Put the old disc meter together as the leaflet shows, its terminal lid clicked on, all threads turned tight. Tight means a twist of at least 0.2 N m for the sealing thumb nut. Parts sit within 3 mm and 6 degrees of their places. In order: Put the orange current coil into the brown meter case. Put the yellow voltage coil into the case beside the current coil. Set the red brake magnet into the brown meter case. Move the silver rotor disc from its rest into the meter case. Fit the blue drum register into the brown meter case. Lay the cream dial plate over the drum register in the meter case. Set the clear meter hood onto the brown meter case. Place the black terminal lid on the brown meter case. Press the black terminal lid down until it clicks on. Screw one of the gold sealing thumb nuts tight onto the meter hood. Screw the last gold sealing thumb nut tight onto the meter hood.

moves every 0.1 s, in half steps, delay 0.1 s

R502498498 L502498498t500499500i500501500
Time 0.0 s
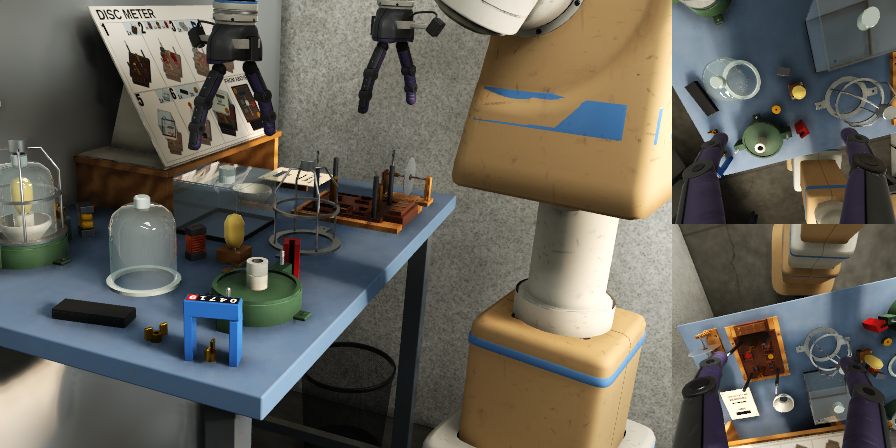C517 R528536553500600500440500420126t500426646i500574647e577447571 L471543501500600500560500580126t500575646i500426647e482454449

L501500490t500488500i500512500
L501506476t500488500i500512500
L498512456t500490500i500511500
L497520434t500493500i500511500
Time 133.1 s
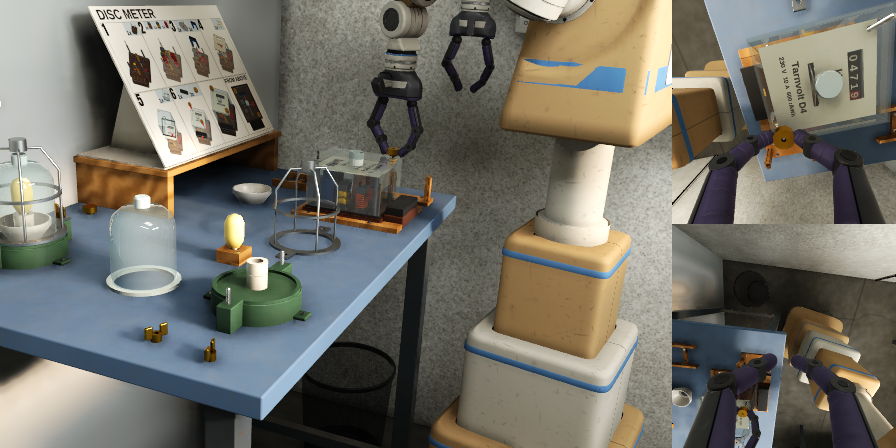C517 R575537632500600500595500469015t500484646i500515647e612448667 L536564589500600500428500569019t500518646i500482646e524458548

L502498498500622500500e496506500
L502498496500622500500
L502500496500620500500e496506500
L502500496500622500500e496508500
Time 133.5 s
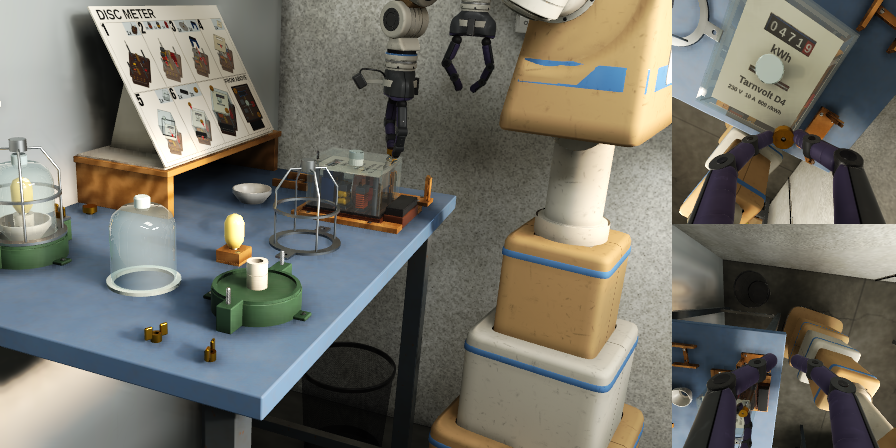C517 R575537632500600500595500469015t500484646i500515647e612448667 L536564590500600500494500600019t500517646i500482646e524458548

L502498496500622500500
L502498496500620500500e498504500
L502498496500620500500
L502498496500620498500e496504498
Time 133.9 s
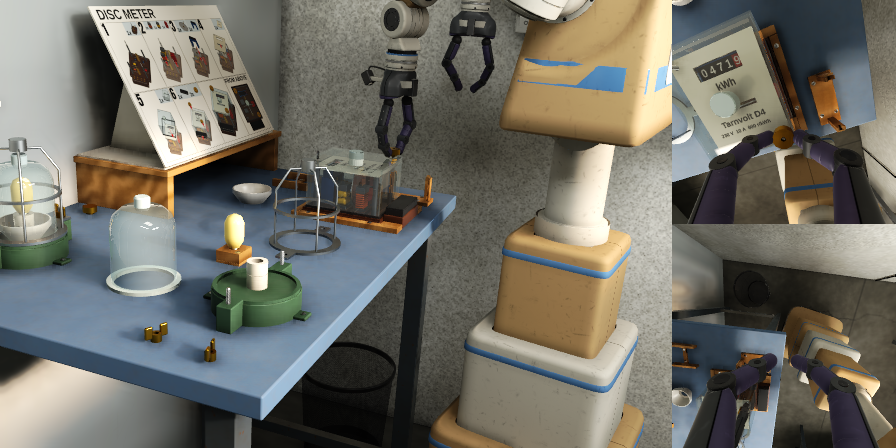C517 R575537632500600500595500469015t500484646i500515647e612448667 L536564590500600500571501570019t500517645i500482646e524458548

L502498496500622500500e496504498
L500498496500620500500
L500498496500608500500e504496502
L500498496500588500500
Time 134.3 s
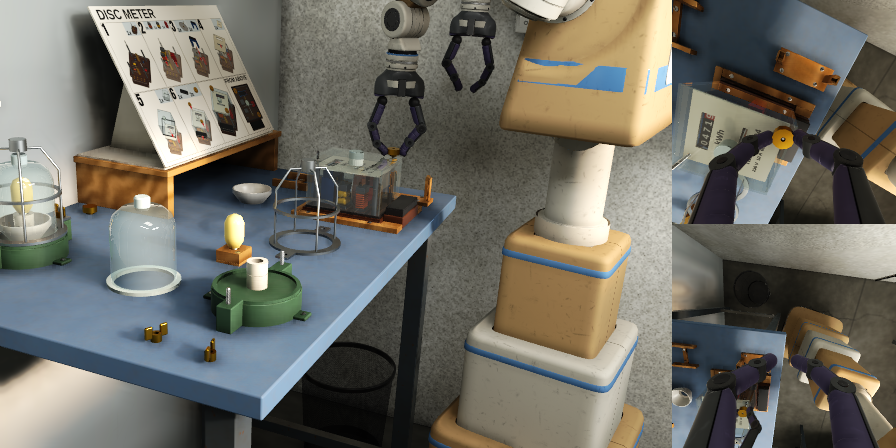C517 R575537632500600500595500469015t500484646i500515647e612448667 L536564589500600500600500493019t500517645i500482646e524458548

L500498498500552500500
hold
hold
hold
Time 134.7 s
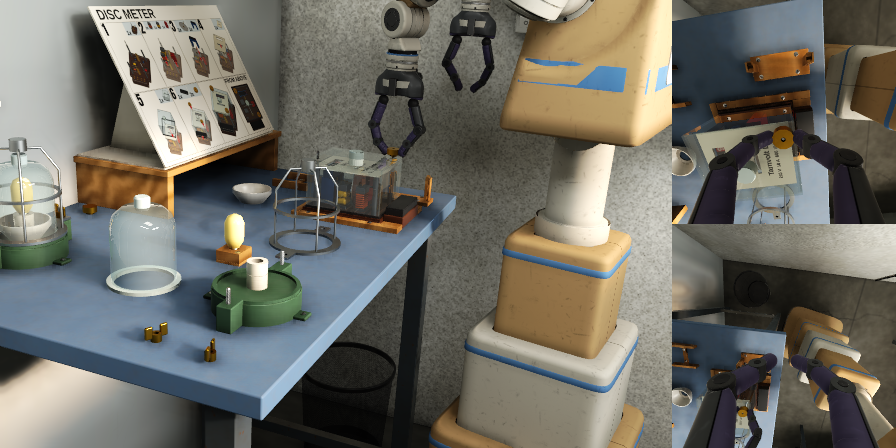C517 R575537632500600500595500469015t500484646i500515647e612448667 L536564589500600500588500453019t500517646i500482646e525457548

Lt500495498i500508498
Lt500499500i500501500
Lt500502500i500498500
L502498496502494498500t500504500i500496500
L500496496502468500500t500506500i500494500
L500494496500436500500t500505500
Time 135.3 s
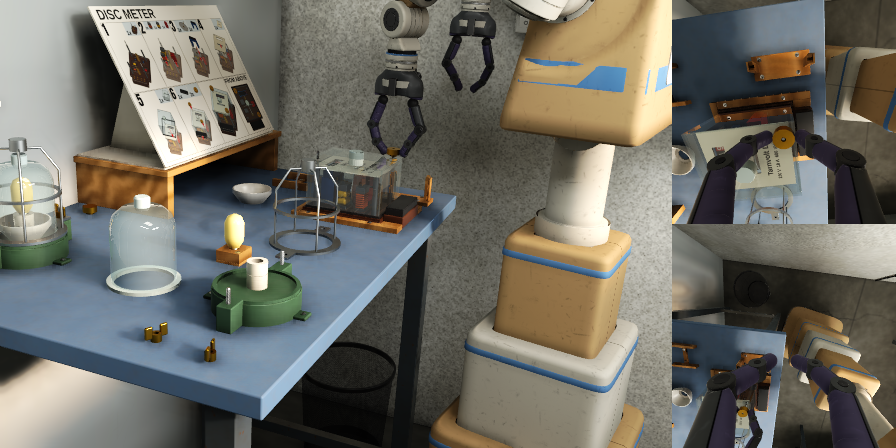C517 R575537632500600500595500469015t500484646i500515647e612448667 L536564589500600500590500457026t500521646i500479647e525457548

L500494498500408500500i500498500
L500496498500390500500
L502498498500384500500
L502496498500382500500
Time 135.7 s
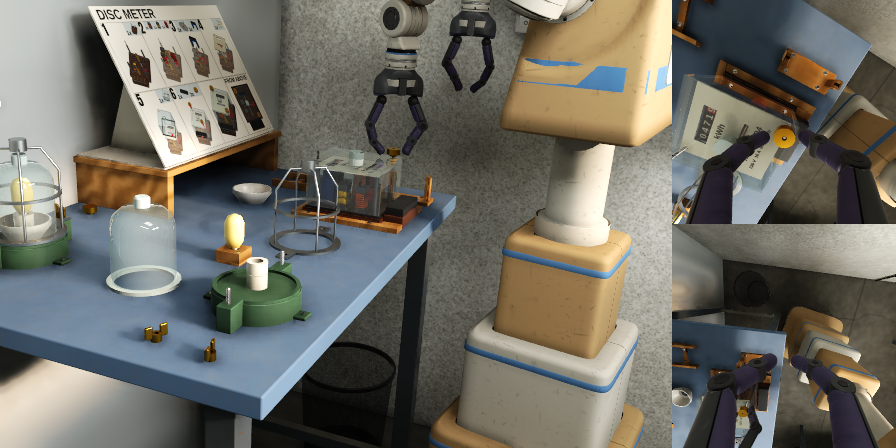C517 R575537632500600500595500469015t500484646i500515647e612448667 L536563589500600500595500532033t500525646i500476647e521461546

L502496498500382500500
L502498496500380500500
L500498496500380500500
L502498498500380502500e492518498
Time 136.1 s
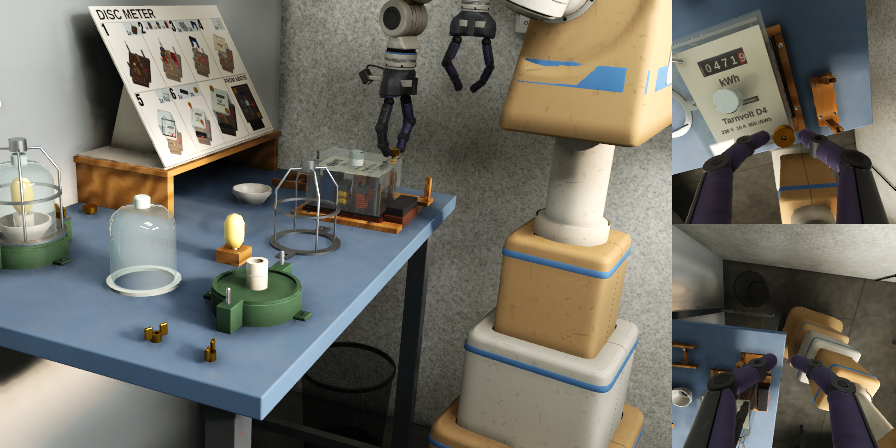C517 R575537632500600500595500469015t500484646i500515647e612448667 L536563589500600500550500587033t500525646i500476647e518465545

L502498498500380500500
L502498498500380500500
L502498496500382500500
L502498498500380500500e500506502
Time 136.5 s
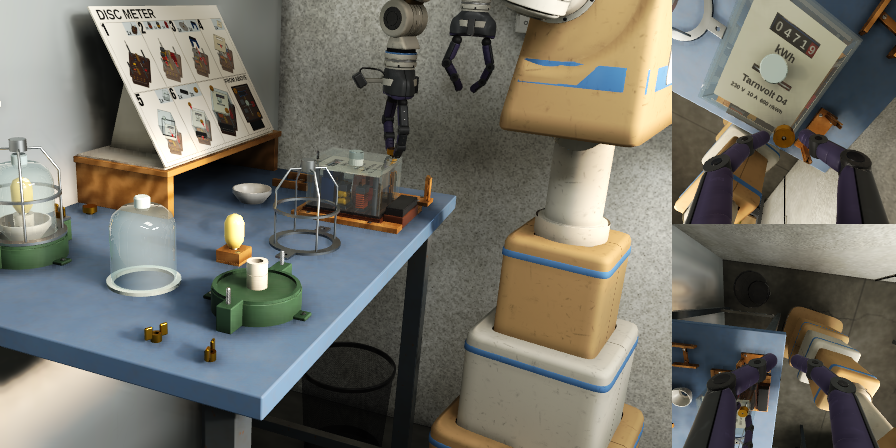C517 R575537632500600500595500469015t500484646i500515647e612448667 L536563589500600500468500595033t500525646i500476647e516470545

L500498498500380500500
L502498498500380500500e504498504
L502498496500382500500
L502496496500382500500e502498502
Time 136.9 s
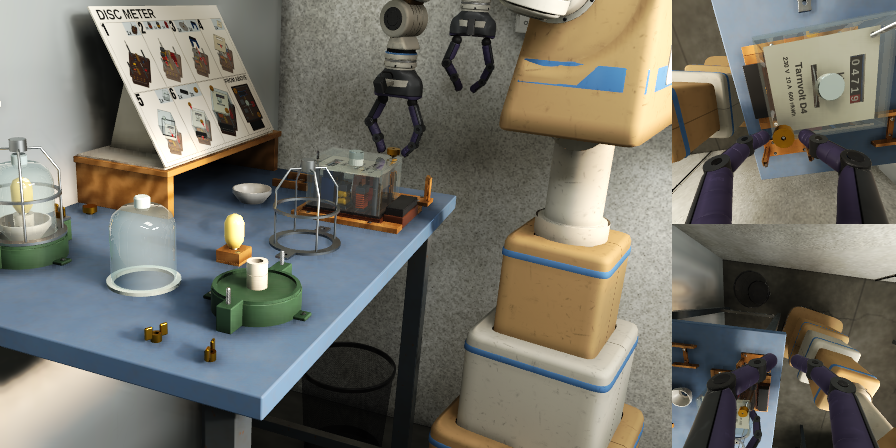C517 R575537632500600500595500469015t500484646i500515647e612448667 L536563590500600500408500540033t500525646i500476647e516471545

L500496498500380500500e502498502
L500498498500380500500e504496504
L502498498500384500500
L502498496500380500500e502498502
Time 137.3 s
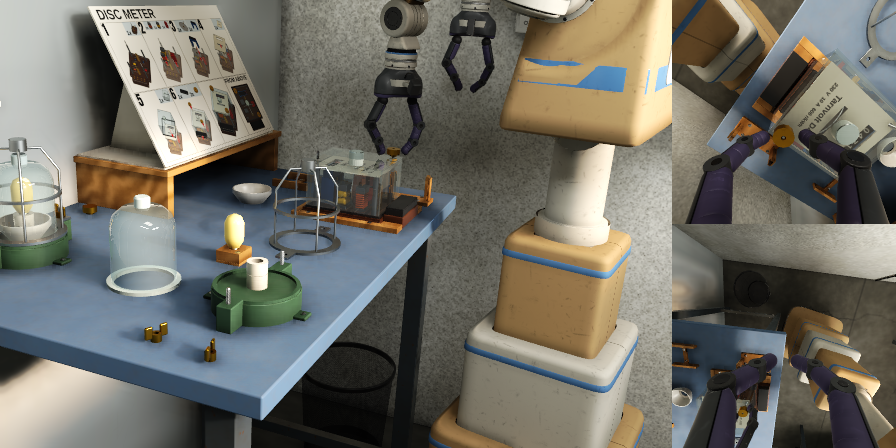C517 R575537632500600500595500469015t500484646i500515647e612448667 L535563589500600500409500458033t500525646i500476647e516471545

L502498496500382500500
L502498496500380500500e500500500
L500498498500380500500e500500500
L500498498500382500500t500495500i500505500e500500500
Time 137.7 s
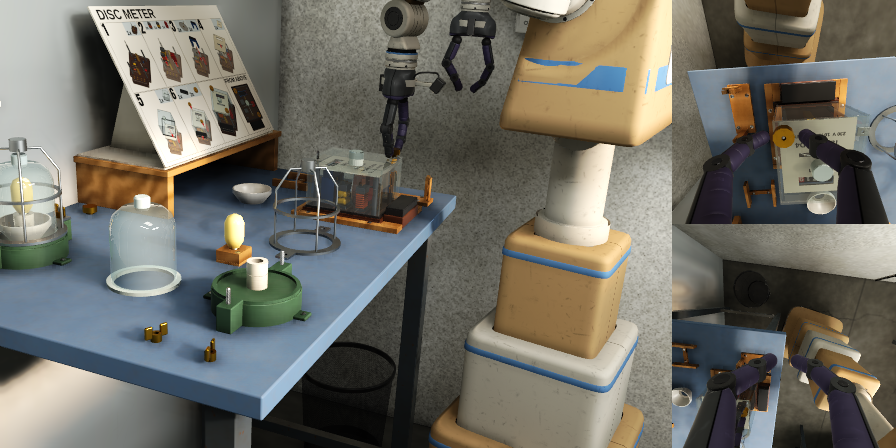C517 R575537632500600500595500469015t500484646i500515647e612448667 L536563589500600500470500404033t500525646i500476647e516471545

L502496498502396500500
L502496498502414500500t500495500i500505500
L502498496500450500500t500498500i500502500
L500498498500480500500t500497499i500506498
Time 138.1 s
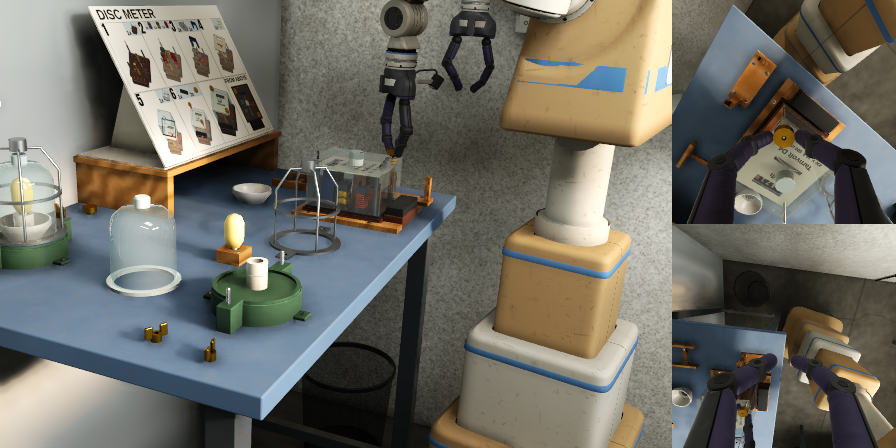C517 R575537632500600500595500469015t500484646i500515647e612448667 L536563590500600500537500407023t500520646i500480647e515473545

Lt500493498i500512496
L502498498500504500500t500489496i500516494
L502498496500534500500e504488502
L502498496500568500500t500489496i500515494
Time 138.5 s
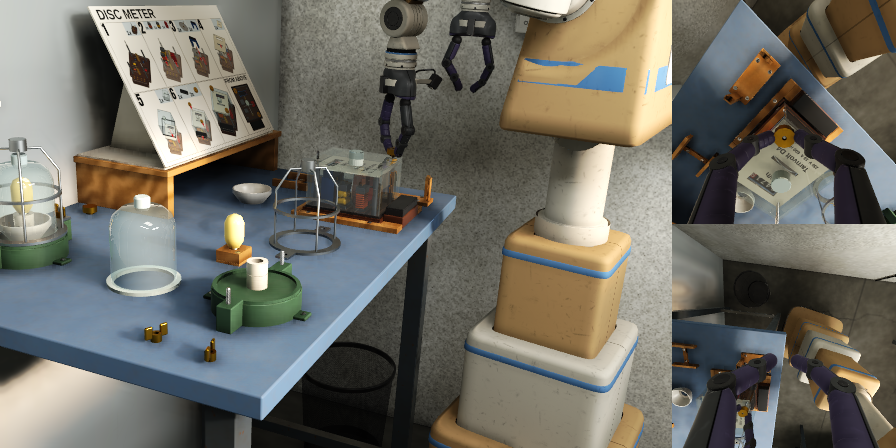C517 R575537632500600500595500469015t500484646i500515647e612448667 L536563589500600500533500405019t500518645i500483646e516472545

L502496498500596500500
L502498498500614500500
L500498496500620500500e510476503
L502496496500622500500
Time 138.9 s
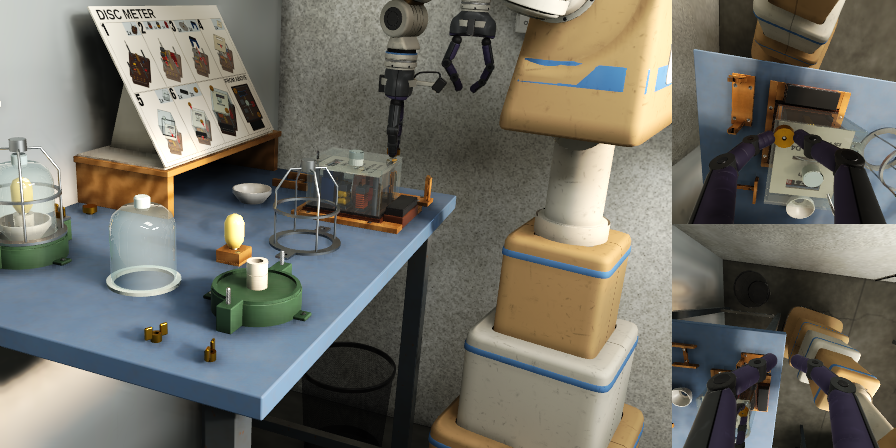C517 R575537632500600500595500469015t500484646i500515647e612448667 L536563590500600500470500405019t500518645i500483646e517470545

L502496496500622500500
L500498498500620500500e512476503
L500498496500620500500
L500496496500622500500
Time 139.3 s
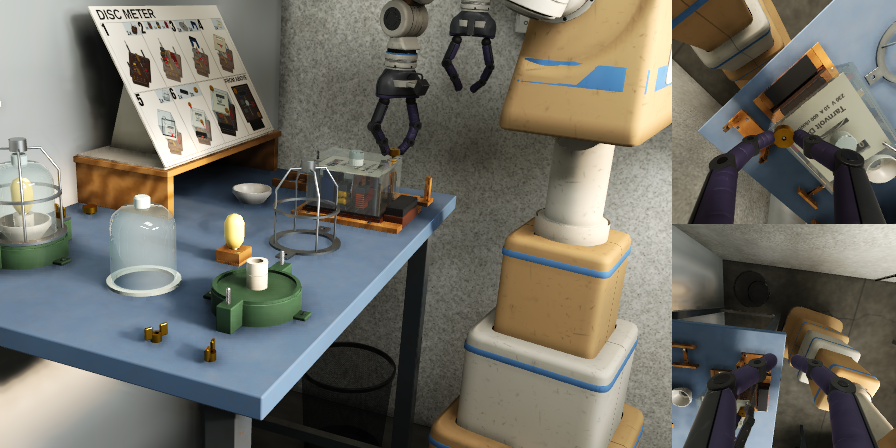C517 R575537632500600500595500469015t500484646i500515647e612448667 L536563590500600500408500461019t500518645i500482646e519464546

L500496498500622500500
L502498498500624500500e520474507
L502496496500620500500
L500496496500622500500e508490502
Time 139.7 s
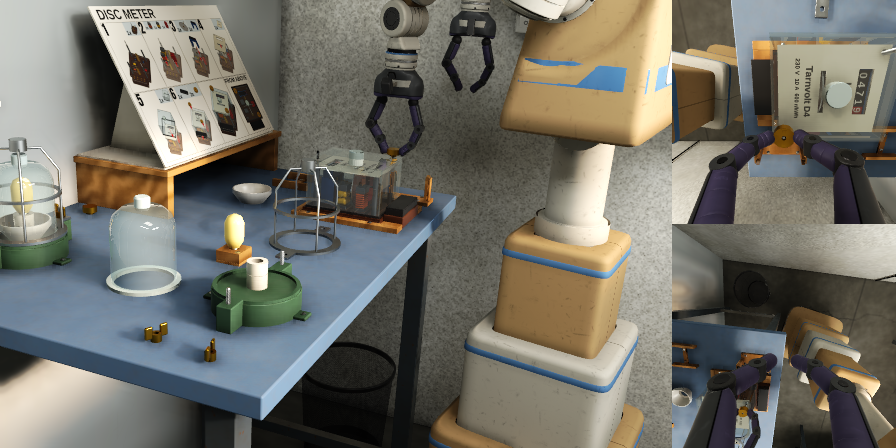C517 R575537632500600500595500469015t500484646i500515647e612448667 L536563589500600500416500554019t500518645i500483646e524458547

L500498498500620500500e496504498
L500498498500622500500
L500496496500624500500e498502500
L500496496500622500500
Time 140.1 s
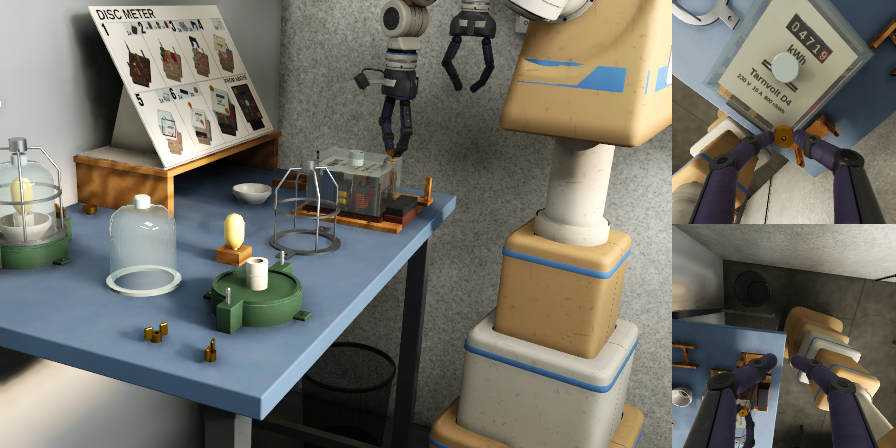C517 R575537632500600500595500469015t500484646i500515647e612448667 L536563589500600499474500597019t500518645i500483646e524458548

L500498498500622498500e496504498
L500498498500622500500e496504498
L500498496502622500500
L500498496502622500500e498502500
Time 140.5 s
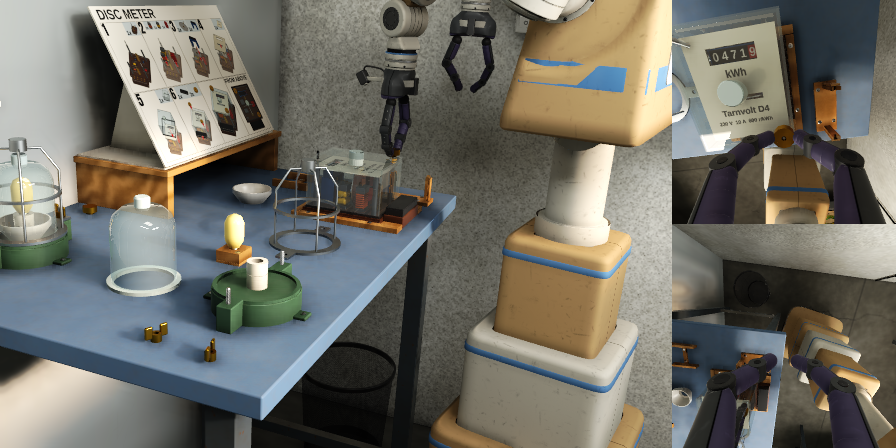C517 R575537632500600500595500469015t500484646i500515647e612448667 L536563589500600500556500583019t500518645i500483646e524458547

L500496498500622500500e500500500
L500496498500622500500e498506500
L502498498500624500500
L502498498500622500500
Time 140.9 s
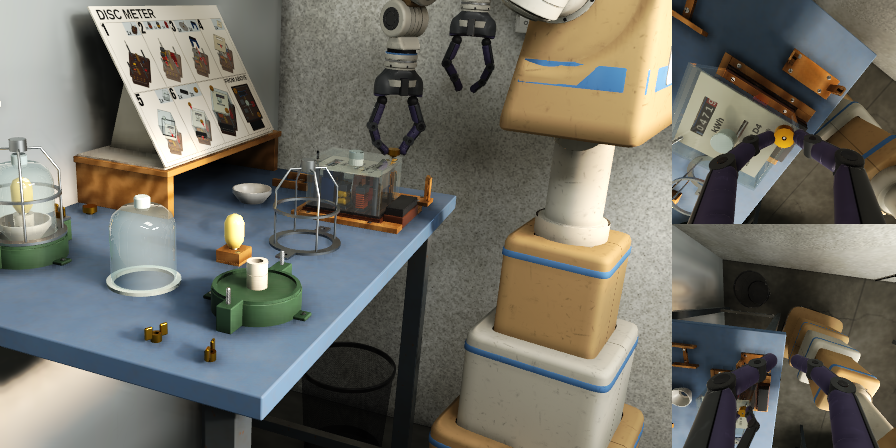C517 R575537632500600500595500469015t500484646i500515647e612448667 L536563589500600500599500511019t500518645i500483646e524458547

L502496498500608500500
L502496498500590500500
L500498498500554500500
hold
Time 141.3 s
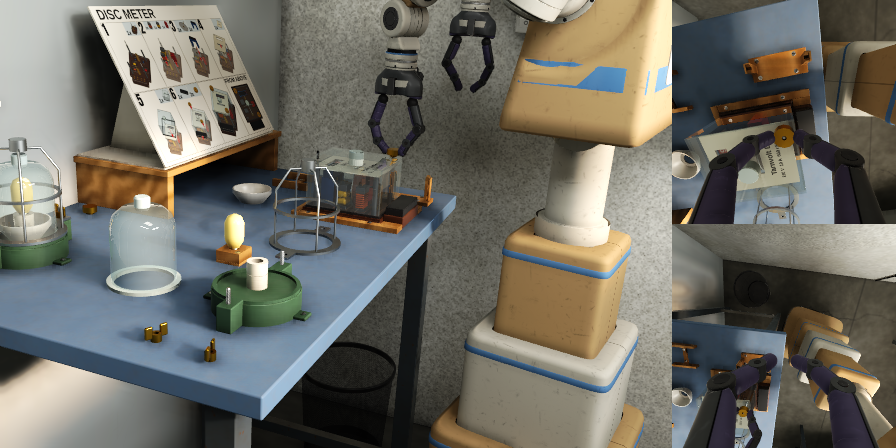C517 R575537632500600500595500469015t500484646i500515647e612448667 L536564589500600500582500442019t500518645i500483646e527455549

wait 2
Lt500495498i500508498
Lt500499500i500501500
Lt500502500i500498500
L502496496500494500500t500504500i500496500
L502498496500466500500t500504500i500496500
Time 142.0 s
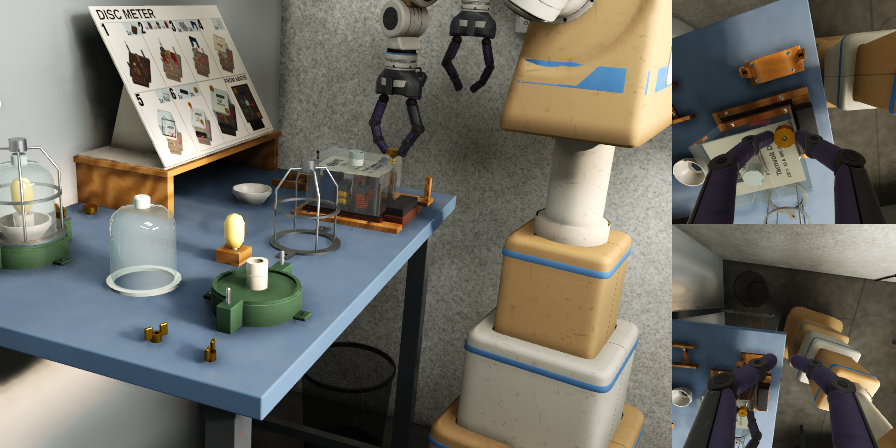C517 R575537632500600500595500469015t500484646i500515647e612448667 L535563590500600500581500442023t500521646i500481646e527455549

L502498496502434500500
L502498498502406500500i500497500
L500498496500390500500t500501500
L500498496500382500500t500501500i500498500
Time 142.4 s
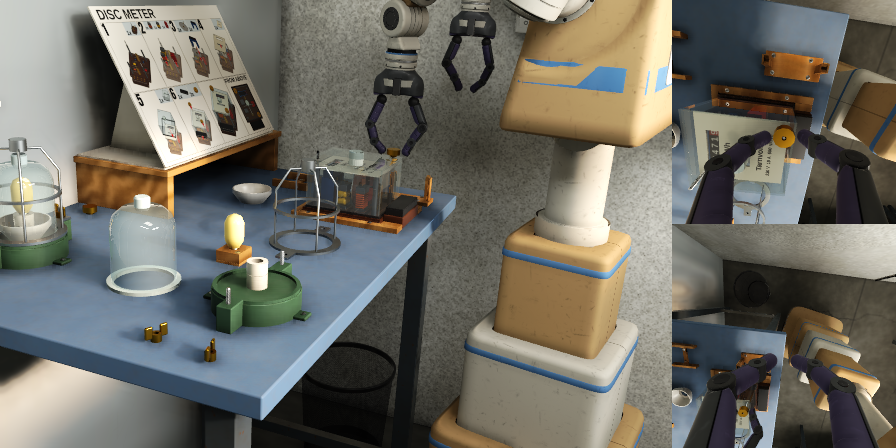C517 R575537632500600500595500469015t500484646i500515647e612448667 L536563589500600500600500499031t500524646i500477646e524458547

L502498498500380500500
L502498498500380500500
L502498498500380500500
L502498498500378500500e488520497
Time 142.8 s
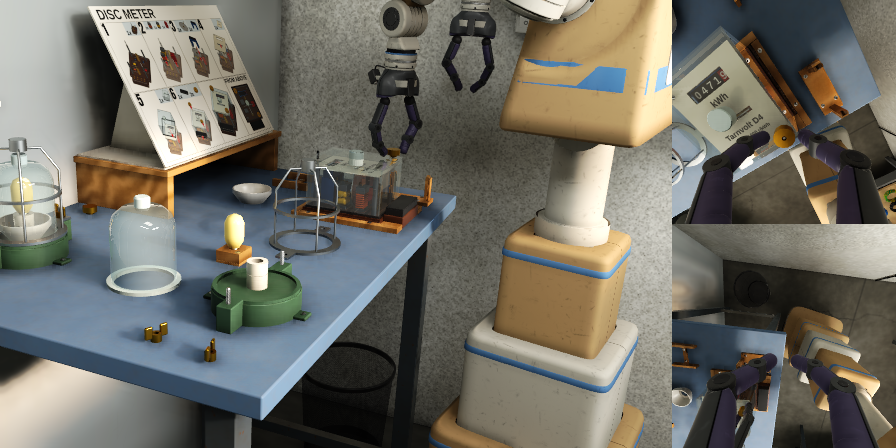C517 R575537632500600500595500469015t500484646i500515647e612448667 L535563590500600500574500567032t500525646i500476646e521462546

L502498496500380500500
L502496496500378502500
L500498496500380500500
L502498498500378500500
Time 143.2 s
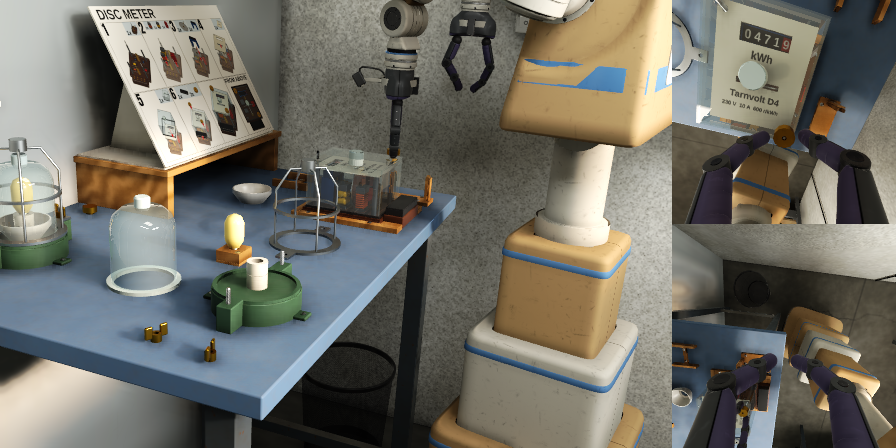C517 R575537632500600500595500469015t500484646i500515647e612448667 L536563589500600500498500600032t500525646i500476646e518466545

L500498498500380500500
L502498498500380500500e496514500
L502498496500380500500e500504502
L502496496500378500500e502498502
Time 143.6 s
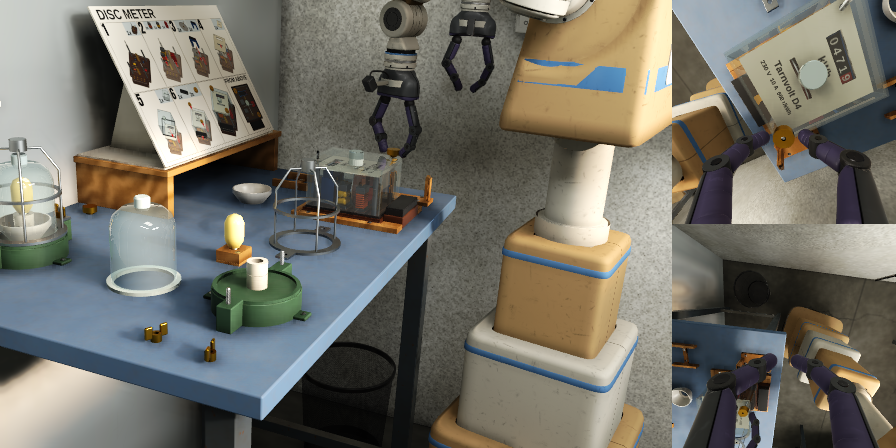C517 R575537632500600500595500469015t500484646i500515647e612448667 L536563589500600500424500565032t500525646i500476646e516471545

L502498498500376500500e502500502
L500498498500378500500
L500498498500378500500e500500500
L502498496500378500500
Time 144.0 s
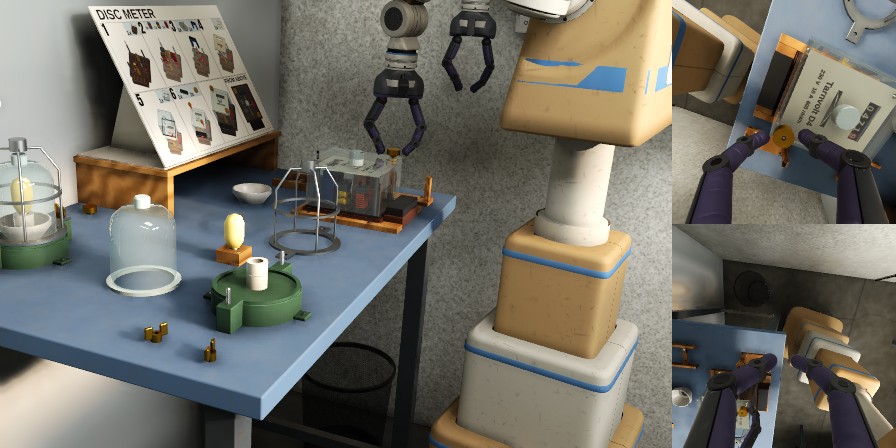C517 R575537632500600500595500469015t500484646i500515647e612448667 L535563589500600500403500474032t500525646i500476646e516471545

L502498498500378500500e502498502
L502496498500380500500e500504502
L500496498500378500500e502496502
L502498496500378500500e500500500
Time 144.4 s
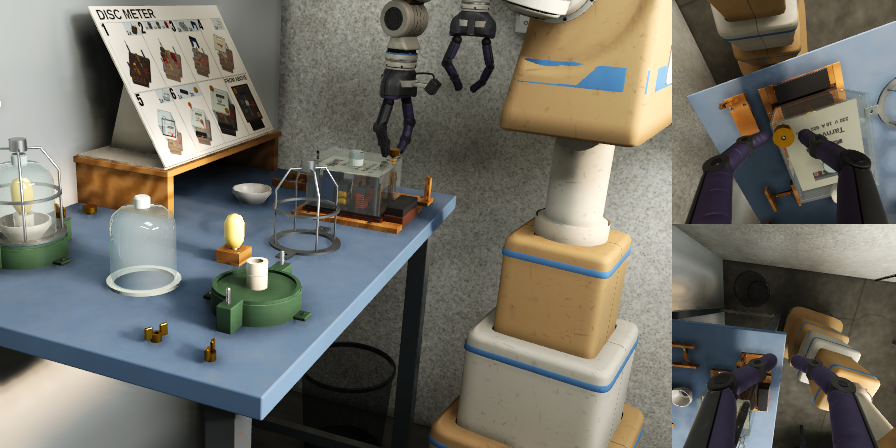C517 R575537632500600500595500469015t500484646i500515647e612448667 L536563589500600500446500416032t500525646i500476646e516471545

L502498496500380500500t500495500i500505500e502500502
L502498498500394500500
L500496498502412500500t500495500e496510498
L502498496502446500500t500496500i500505500
